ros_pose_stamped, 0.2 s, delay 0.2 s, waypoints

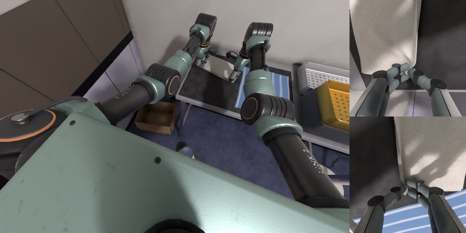R 690 -102 821, 3 -1 -100, 97 -25 3, 1, tips 0 -11 146, 12 6 147, -12 7 147. L 737 90 821, 21 -6 -98, -94 25 -22, 0, tips 0 8 145, 12 -4 146, -12 -3 147. Base. Camera 125 10 1314, 41 18 -89, 37 -93 -1
right_pose: {position: {x: 0.6899, y: -0.1018, z: 0.8211}, orientation: {x: 0.791, y: 0.612, z: 0.009, w: 0.014}}
right_gripper: {position: 0.0006}
right_thumb: {thumb_x: 0.0000, thumb_y: -0.0110, thumb_z: 0.1462}
right_index: {index_x: 0.0115, index_y: 0.0064, index_z: 0.1471}
right_middle: {middle_x: -0.0115, middle_y: 0.0070, middle_z: 0.1468}
left_pose: {position: {x: 0.7371, y: 0.0896, z: 0.8213}, orientation: {x: -0.606, y: 0.787, z: -0.087, w: 0.068}}
left_gripper: {position: 0.0000}
left_thumb: {thumb_x: 0.0000, thumb_y: 0.0081, thumb_z: 0.1452}
left_index: {index_x: 0.0115, index_y: -0.0039, index_z: 0.1457}
left_middle: {middle_x: -0.0115, middle_y: -0.0028, middle_z: 0.1466}
base: {forward: 0.0000, left: 0.0000, turn_left: 0.000}

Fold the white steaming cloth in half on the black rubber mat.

right_pose: {position: {x: 0.6937, y: -0.1028, z: 0.8217}, orientation: {x: 0.791, y: 0.612, z: 0.005, w: 0.011}}
right_gripper: {position: 0.0000}
right_thumb: {thumb_x: 0.0000, thumb_y: 0.0200, thumb_z: 0.1282}
right_index: {index_x: 0.0115, index_y: -0.0166, index_z: 0.1341}
right_middle: {middle_x: -0.0115, middle_y: -0.0150, middle_z: 0.1348}
left_pose: {position: {x: 0.7420, y: 0.0887, z: 0.8256}, orientation: {x: -0.606, y: 0.788, z: -0.086, w: 0.067}}
left_thumb: {thumb_x: 0.0000, thumb_y: -0.0197, thumb_z: 0.1281}
left_index: {index_x: 0.0115, index_y: 0.0155, index_z: 0.1349}
left_middle: {middle_x: -0.0115, middle_y: 0.0190, middle_z: 0.1339}
base: {forward: -0.0001, left: 0.0001, turn_left: 0.000}
